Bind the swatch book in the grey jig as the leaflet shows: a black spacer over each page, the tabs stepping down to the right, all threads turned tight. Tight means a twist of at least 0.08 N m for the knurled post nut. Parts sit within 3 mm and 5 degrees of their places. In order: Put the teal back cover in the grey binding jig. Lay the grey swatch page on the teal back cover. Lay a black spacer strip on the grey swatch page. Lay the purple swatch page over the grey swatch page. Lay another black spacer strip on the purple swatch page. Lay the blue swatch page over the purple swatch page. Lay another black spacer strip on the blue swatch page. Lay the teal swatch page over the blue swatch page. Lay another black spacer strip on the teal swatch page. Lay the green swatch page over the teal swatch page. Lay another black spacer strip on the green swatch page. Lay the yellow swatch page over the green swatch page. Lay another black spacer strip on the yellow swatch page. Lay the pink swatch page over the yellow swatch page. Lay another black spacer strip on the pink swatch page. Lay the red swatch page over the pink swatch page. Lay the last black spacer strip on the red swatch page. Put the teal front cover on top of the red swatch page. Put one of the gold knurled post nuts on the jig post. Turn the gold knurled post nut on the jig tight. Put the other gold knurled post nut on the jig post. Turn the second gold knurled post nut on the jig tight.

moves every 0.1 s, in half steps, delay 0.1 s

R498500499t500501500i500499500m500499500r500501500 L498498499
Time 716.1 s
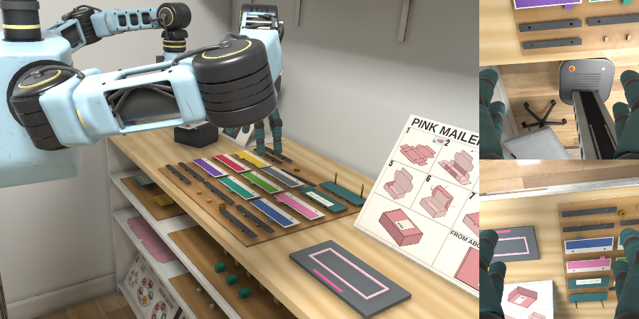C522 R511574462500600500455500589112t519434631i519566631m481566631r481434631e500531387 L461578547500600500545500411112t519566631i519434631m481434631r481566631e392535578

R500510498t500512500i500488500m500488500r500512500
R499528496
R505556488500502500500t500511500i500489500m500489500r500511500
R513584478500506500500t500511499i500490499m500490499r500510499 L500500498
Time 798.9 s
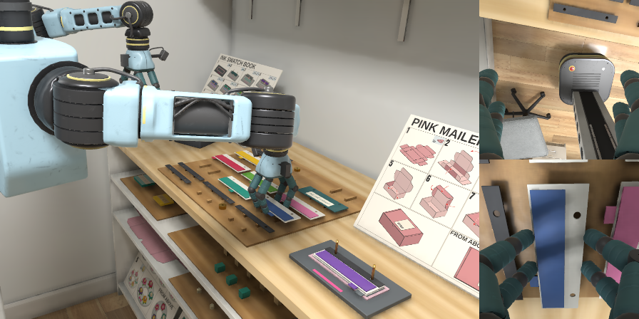C522 R526627498500600500585500552045t519470631i519530631m481530631r481470631e513553424 L437578551500600500566500424112t519566631i519434631m481434631r481566631e362535564

R532386424
R544402398
R553422379
R558448365
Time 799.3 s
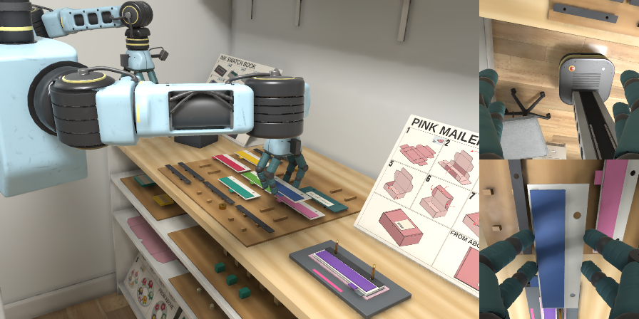C522 R531610489501600501585499552045t519470631i519530631m481530631r481470631e515545413 L437578551500600500566500424112t519566631i519434631m481434631r481566631e362535564

R562470358
R562488356e485498392
R563500354e480504400
R561512354e476508407
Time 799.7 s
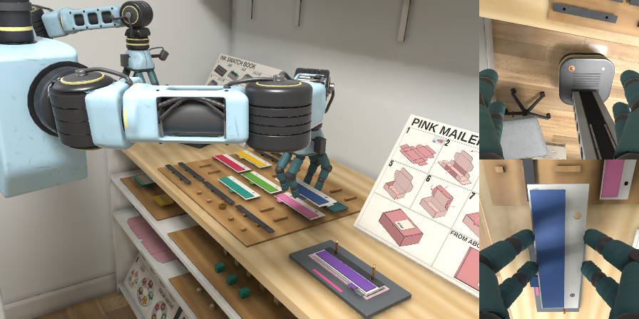C522 R540603468500600501585499552045t519470631i519530631m481530631r481470631e514544395 L437578551500600500566500424112t519566631i519434631m481434631r481566631e362535564

R562526356e471512412
R556546366
R550564382
R536572414
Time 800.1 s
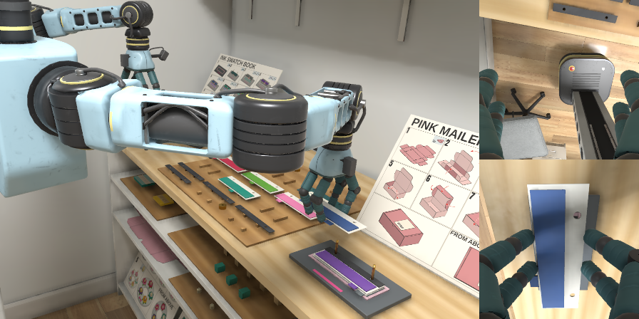C522 R550606446500600501585500552045t519470631i519530631m481530631r481470631e510545381 L437578551500600500566500424112t519566631i519434631m481434631r481566631e362535564

R521570447
R509556473
R501540489
hold
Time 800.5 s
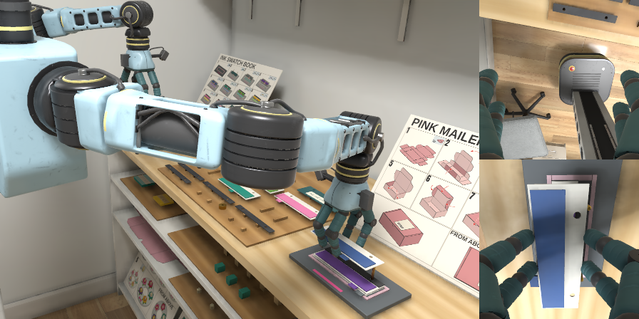C522 R555617435500600500585500552045t519470631i519530631m481530631r481470631e508548376 L437578551500600500566500424112t519566631i519434631m481434631r481566631e362535564

R498510499
hold
hold
hold
